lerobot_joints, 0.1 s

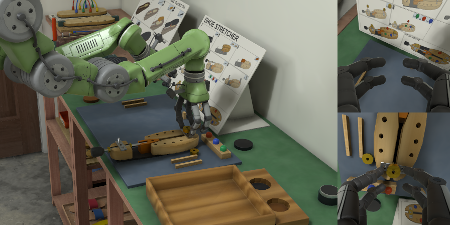R joints -16 26 31 45 134 128 52, 603 -51 69, 0 0 -100, -14 99 0, 36, tips 18 -26 146, 18 26 147, -18 25 146, -18 -25 146. L joints -14 -20 64 67 128 92 -81, 608 167 137, 61 26 -75, 40 -92 0, 28, tips 18 22 130, 18 -21 130, -18 -22 131, -18 22 131. Torso joints 740. Base. Camera -99 -1367 816, 39 82 -43, 91 -42 2
{"right_j1.pos": -15.8, "right_j2.pos": 26.4, "right_j3.pos": 30.6, "right_j4.pos": 45.0, "right_j5.pos": 134.4, "right_j6.pos": 127.6, "right_j7.pos": 52.1, "right_grip.pos": 28, "right_thumb_x.pos": 18.1, "right_thumb_y.pos": -25.7, "right_thumb_z.pos": 146.2, "right_index_x.pos": 18.4, "right_index_y.pos": 26.1, "right_index_z.pos": 146.5, "right_middle_x.pos": -18.4, "right_middle_y.pos": 25.2, "right_middle_z.pos": 146.2, "right_ring_x.pos": -18.4, "right_ring_y.pos": -25.0, "right_ring_z.pos": 146.4, "left_j1.pos": -14.5, "left_j2.pos": -19.5, "left_j3.pos": 63.7, "left_j4.pos": 66.6, "left_j5.pos": 128.0, "left_j6.pos": 91.9, "left_j7.pos": -81.1, "left_grip.pos": 22, "left_thumb_x.pos": 18.4, "left_thumb_y.pos": 22.0, "left_thumb_z.pos": 130.3, "left_index_x.pos": 18.4, "left_index_y.pos": -21.5, "left_index_z.pos": 130.3, "left_middle_x.pos": -18.4, "left_middle_y.pos": -21.9, "left_middle_z.pos": 130.7, "left_ring_x.pos": -18.4, "left_ring_y.pos": 21.9, "left_ring_z.pos": 130.7, "t1.pos": 740.3, "forward.pos": 0.0, "left.pos": 0.0, "turn_left.pos": 0.0}

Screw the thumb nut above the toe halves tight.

{"right_j1.pos": -16.7, "right_j2.pos": 25.0, "right_j3.pos": 34.0, "right_j4.pos": 42.2, "right_j5.pos": 135.2, "right_j6.pos": 126.3, "right_j7.pos": 24.8, "right_grip.pos": 29, "right_thumb_x.pos": 18.1, "right_thumb_y.pos": -25.7, "right_thumb_z.pos": 146.1, "right_index_x.pos": 18.4, "right_index_y.pos": 26.9, "right_index_z.pos": 147.3, "right_middle_x.pos": -18.4, "right_middle_y.pos": 25.6, "right_middle_z.pos": 146.3, "right_ring_x.pos": -18.4, "right_ring_y.pos": -25.4, "right_ring_z.pos": 146.5, "left_j1.pos": -14.5, "left_j2.pos": -19.6, "left_j3.pos": 63.8, "left_j4.pos": 66.6, "left_j5.pos": 128.0, "left_j6.pos": 91.9, "left_j7.pos": -81.1, "left_grip.pos": 22, "left_thumb_x.pos": 18.4, "left_thumb_y.pos": 22.0, "left_thumb_z.pos": 130.3, "left_index_x.pos": 18.4, "left_index_y.pos": -21.7, "left_index_z.pos": 130.4, "left_middle_x.pos": -18.4, "left_middle_y.pos": -22.2, "left_middle_z.pos": 130.8, "left_ring_x.pos": -18.4, "left_ring_y.pos": 21.5, "left_ring_z.pos": 130.8, "t1.pos": 740.3, "forward.pos": 0.0, "left.pos": -0.1, "turn_left.pos": 0.0}
